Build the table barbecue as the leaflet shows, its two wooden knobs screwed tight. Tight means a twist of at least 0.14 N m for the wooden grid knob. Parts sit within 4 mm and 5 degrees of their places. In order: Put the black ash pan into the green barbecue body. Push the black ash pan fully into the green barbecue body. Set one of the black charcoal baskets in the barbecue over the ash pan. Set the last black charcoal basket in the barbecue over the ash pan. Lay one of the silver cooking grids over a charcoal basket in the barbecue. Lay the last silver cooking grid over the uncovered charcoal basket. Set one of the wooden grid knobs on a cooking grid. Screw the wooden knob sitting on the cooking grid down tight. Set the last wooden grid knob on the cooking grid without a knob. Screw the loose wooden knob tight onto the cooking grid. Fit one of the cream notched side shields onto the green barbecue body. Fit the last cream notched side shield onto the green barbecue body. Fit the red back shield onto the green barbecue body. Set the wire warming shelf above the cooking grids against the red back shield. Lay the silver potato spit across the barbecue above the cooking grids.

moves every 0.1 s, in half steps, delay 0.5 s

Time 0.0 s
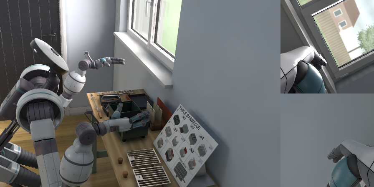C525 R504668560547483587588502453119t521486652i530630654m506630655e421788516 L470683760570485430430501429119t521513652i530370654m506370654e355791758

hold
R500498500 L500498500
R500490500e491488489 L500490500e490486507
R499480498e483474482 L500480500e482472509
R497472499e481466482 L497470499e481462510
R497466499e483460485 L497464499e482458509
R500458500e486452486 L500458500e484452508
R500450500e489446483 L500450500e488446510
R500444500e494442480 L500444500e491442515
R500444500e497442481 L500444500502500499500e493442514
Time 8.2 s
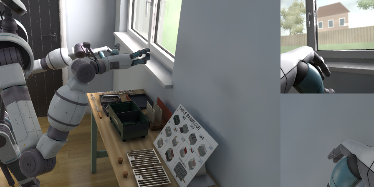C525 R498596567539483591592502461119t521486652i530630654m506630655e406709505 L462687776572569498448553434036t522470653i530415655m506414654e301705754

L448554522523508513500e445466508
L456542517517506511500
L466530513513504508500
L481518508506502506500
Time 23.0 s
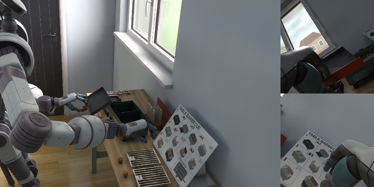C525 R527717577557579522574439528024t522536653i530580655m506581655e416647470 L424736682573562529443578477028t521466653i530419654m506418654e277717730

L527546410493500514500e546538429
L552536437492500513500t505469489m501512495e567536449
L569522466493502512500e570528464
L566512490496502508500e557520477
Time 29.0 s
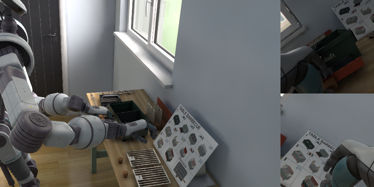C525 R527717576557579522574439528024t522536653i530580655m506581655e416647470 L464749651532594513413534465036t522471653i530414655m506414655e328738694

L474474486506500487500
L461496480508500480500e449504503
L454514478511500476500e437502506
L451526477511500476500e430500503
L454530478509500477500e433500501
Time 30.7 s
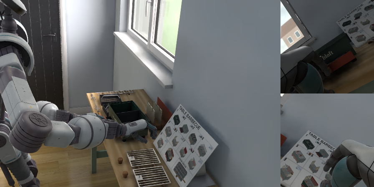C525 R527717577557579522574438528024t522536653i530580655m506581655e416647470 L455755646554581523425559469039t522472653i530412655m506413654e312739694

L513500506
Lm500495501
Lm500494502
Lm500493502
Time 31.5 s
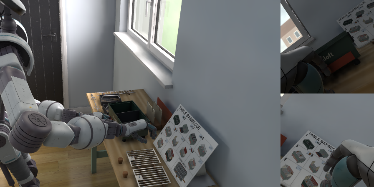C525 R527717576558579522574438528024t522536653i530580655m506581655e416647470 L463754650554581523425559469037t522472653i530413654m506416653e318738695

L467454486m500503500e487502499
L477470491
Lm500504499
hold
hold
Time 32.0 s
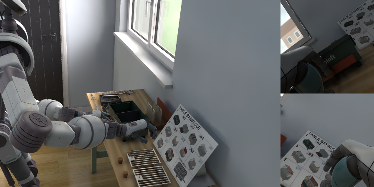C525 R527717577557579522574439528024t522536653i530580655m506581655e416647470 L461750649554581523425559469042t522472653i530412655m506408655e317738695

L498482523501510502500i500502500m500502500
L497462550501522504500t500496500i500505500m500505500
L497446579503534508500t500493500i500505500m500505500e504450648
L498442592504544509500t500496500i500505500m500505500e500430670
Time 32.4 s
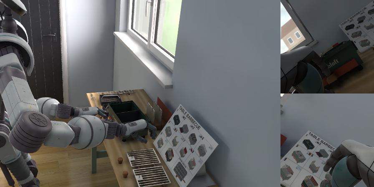C525 R527717576558579522574438528024t522536653i530580655m506581655e416647470 L457745647554581523425558469040t522472653i530412655m506412655e315739695

L502442597503550512500t500497500i500505500m500505500e489418665
L501448593503554512500t500497500e487412650
L501454585502552511500e491402643
L502464580502550511500t500501500i500501500e500390639
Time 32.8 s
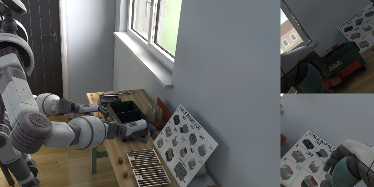C525 R527717576558579522574438528024t522536653i530580655m506581655e416647470 L457740653554582518421557477034t522470653i530415655m506415654e315737703

L507466579502548511500t500496499i500504499m500502499e514372637
L508478574502542511500t500499500i499500500m500501500e518374618
L510488566501536509500i500501500e518390589
L510494558500534507500t500496499i500503499m500501500e520402571
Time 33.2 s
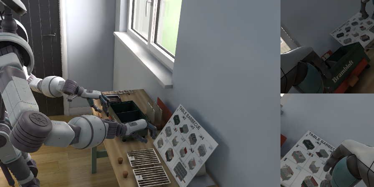C525 R527717577558579522574438528024t522536653i530580655m506581655e416647470 L457731670552586505414551505025t522466653i530421655m506420654e314721735

L510496556500532507500t499500500i500499500m500499500e522408559
L513498556501530509500e529414551
L517502556501530509500i500497501e533430536
L519512557501530509500e531462518
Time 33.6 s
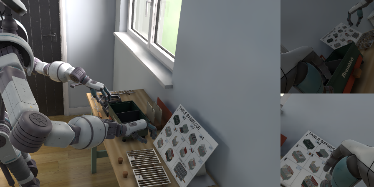C525 R527717577558579522574438528024t522536653i530580655m506581655e416647470 L457725686544589490418544537020t522463653i530423654m506422654e316698761

L521514553500530507500e530492502
L523518557503534508500e541510492
L534530566504542509500
L543542577503548512500
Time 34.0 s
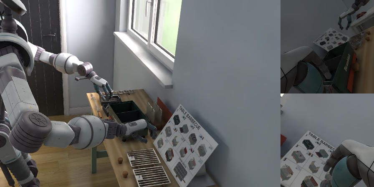C525 R527717576558579522574438528024t522536653i530580655m506581655e416647470 L459724697536592483426539555020t521462653i530422654m506421654e320680774

L546546570502544511500
L543542558504534509500
L532536541504524507500
L521526529503516505500
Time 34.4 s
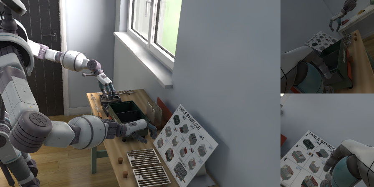C525 R527717576557579522574439528024t522536653i530580655m506581655e416647470 L463728708527594477439535571021t521463653i530421655m506421654e327676775

L510516515
hold
L501500502503500501500
hold
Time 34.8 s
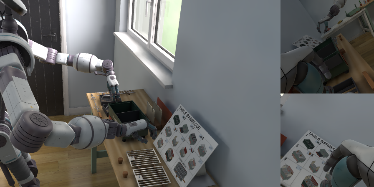C525 R527717577557579522574439528024t522536653i530580655m506581655e416647470 L472737721514595472460531586021t521463653i530421655m506421654e345681769

hold
L498518504
L496532505
L496544505e498510494
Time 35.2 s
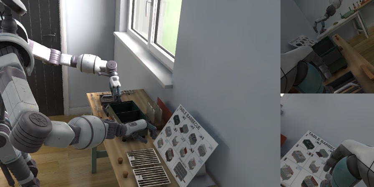C525 R527717577557579522574439528024t522536653i530580655m506581655e416647470 L474740724511596472464530588021t521463653i530421655m506421654e352682766

L498540504
L499534503502500499500
L499526498
L499514498
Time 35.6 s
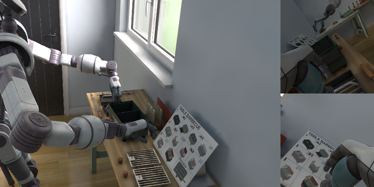C525 R527717576557579522574438528024t522536653i530580655m506581655e416647470 L474742725511596473464529589021t521463653i530421655m506421654e352682766

hold
hold
hold
Lt500498500i500504500m500503500
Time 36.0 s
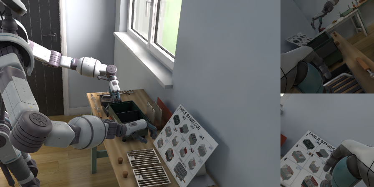C525 R527717577557579522574439528024t522536653i530580655m506581655e416647470 L473749725511596473464529589021t521463653i530421655m506421654e352684764

Lt500496500i500506500m500505500
hold
Lt500497501i500506500m500505500
Lt500497501i500506500m500505500
Lt500496500i500502500m500505500
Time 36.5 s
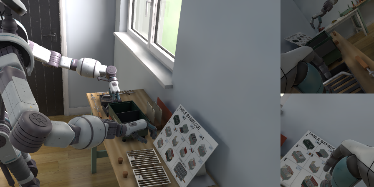C525 R527717577557579522574438528024t522536653i530580655m506581655e416647470 L473751725511596474464529589021t521463653i530421655m506421654e352685764

Lt500494500i500500499m500505500
Lt500494500m500505500
Lt500499499i500502499m500501499
Lt501491496i500508498m501503497
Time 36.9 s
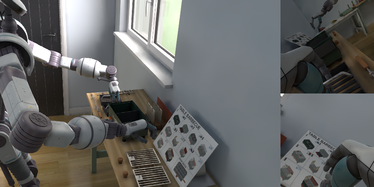C525 R527717576557579522574439528024t522536653i530580655m506581655e416647470 L473751725511596474464529589012t521459653i530427655m506426654e352685764

Lt502482493i500514496m501507496
Lt503476491i499516494m501508496
hold
hold
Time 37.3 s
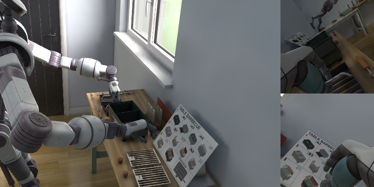C525 R527717576557579522574439528024t522536653i530580655m506581655e416647470 L473751725511596474464529589005t521455654i530429654m505431656e352685764

L500490500
L500478500
L500466500
L500462500
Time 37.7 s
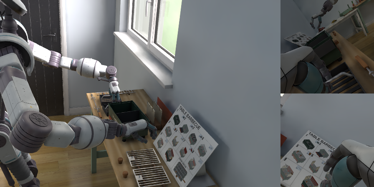C525 R527717577557579522574439528024t522536653i530580655m506581655e416647470 L473751725511596474464529589001t521454653i530433654m506432654e352685764

L500468500
L500482500
hold
L500498500
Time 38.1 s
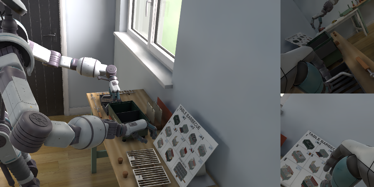C525 R527717577558579522574438528024t522536653i530580655m506581655e416647470 L473748725511596474464529589001t521454653i529433654m506432654e352684764

hold
L498482497
L493458490
L489428483e484470523
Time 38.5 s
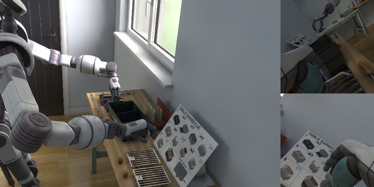C525 R527717576557579522574438528024t522536653i530580655m506581655e416647470 L473743725511596474464528589001t521453653i529433654m506432654e351682766

L485408477e482462527
L482396473e482460527
L481396472e485462524
L486394468e491464523
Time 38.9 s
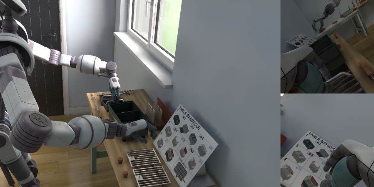C525 R527717577557579522574439528024t522536653i530580655m506581655e416647470 L473741725511596474464529589001t521453653i529433654m506432654e351682766

L490394463e498466518
L501400454e511470509
L514410441e529474500
L531434424e548486490
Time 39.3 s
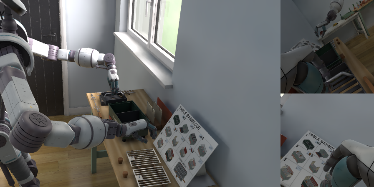C525 R527717577558579522574438528024t522536653i530580655m506581655e416647470 L470722720511596474464528589001t521453653i529433654m506432654e348675771

L549466415e564500477
L561494412499498498500e573512466
L568512414499498498500e575516460
L565526417e573520454
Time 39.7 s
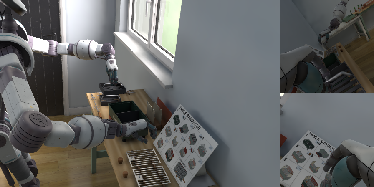C525 R527717577558579522574438528024t522536653i530580655m506581655e416647470 L469701712511596474464528589001t521453653i529433654m506432654e347668775

L561532414e571522451
L557532412e565522450
L553538410e561522448
L551540411e558522447
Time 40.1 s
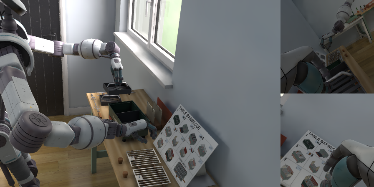C525 R527717576558579522574438528024t522536653i530580655m506581655e416647470 L479696694511596474464529589000t521453653i529433654m506432654e360667770

L547538411e555520445
L540538419e547520448
L534534427e538516453
L526528442
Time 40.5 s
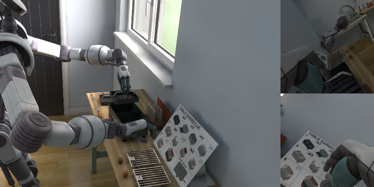C525 R527717577557579522574439528024t522536653i530580655m506581655e416647470 L491702676511596474464529589000t521453653i529433654m506432654e375671760

L520522453
L512514471
L506506487
hold
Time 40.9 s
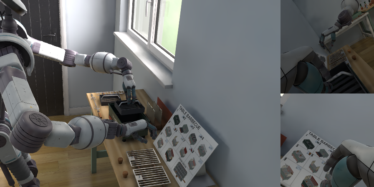C525 R527717576557579522574439528024t522536653i530580655m506581655e416647470 L499709660511596474464529589000t521453653i529433654m506432654e387675749

hold
hold
L498502501501500497500
L498506501
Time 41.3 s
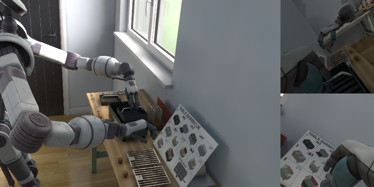C525 R527717576557579522574439528024t522536653i530580655m506581655e416647470 L504714650511596474464529589000t521453653i529433654m506432654e392678742

L498510501499500496500
L498510501
L498510501
L500508500
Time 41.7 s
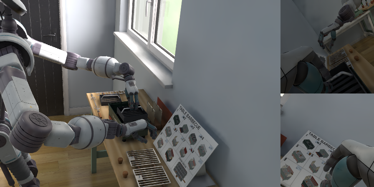C525 R527717577557579522574439528024t522536653i530580655m506581655e416647470 L504715650512596474464529589000t521453653i529433654m506432654e392678741

L500510500
L500512500
L500510500
L500510500
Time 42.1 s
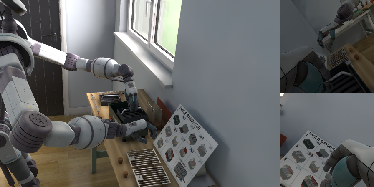C525 R527717577557579522574439528024t522536653i530580655m506581655e416647470 L504717650514595473464530589000t521453653i529433654m506432654e391680742

L500510500
L500512500
L500510500
L500510500
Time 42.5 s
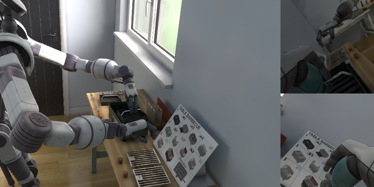C525 R527717576557579522574439528024t522536653i530580655m506581655e416647470 L504720650514595473464530589000t521453653i529433654m506432654e391681741

L498508501t502478492i500515494m500506498
L498508501
L500510500
L500510500
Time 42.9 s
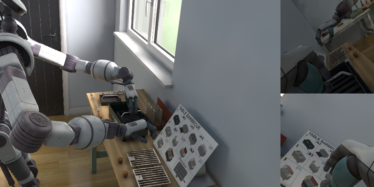C525 R527717577557579522574439528024t522536653i530580655m506581655e416647470 L504722650514595473464530589000t521453653i529433654m506432654e390682740

L500510500
L498510501
L500512500
L500512500e501498502
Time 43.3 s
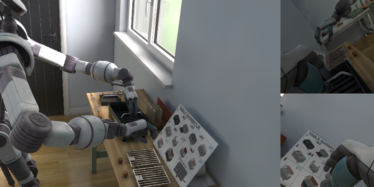C525 R527717577557579522574439528024t522536653i530580655m506581655e416647470 L504724650514595474464530589001t521453653i529433654m506431655e390683740

L500510500
L499508503
L498510501
L500510500
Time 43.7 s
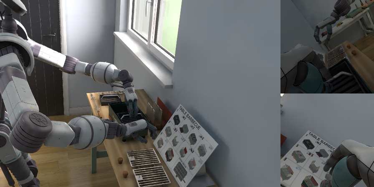C525 R527717576557579522574439528024t522536653i530580655m506581655e416647470 L504727650514595473464530589001t521453653i529433654m506431655e390684739

L499510498
L500508500
L500510500
L500510500
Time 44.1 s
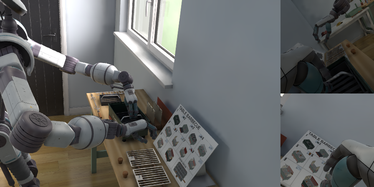C525 R527717577557579522574439528024t522536653i530580655m506581655e416647470 L504729650514595474464530589000t521453653i529433654m506431655e390685739

L500510500
L500510500
L500510500t503479492m500508496
L498510501
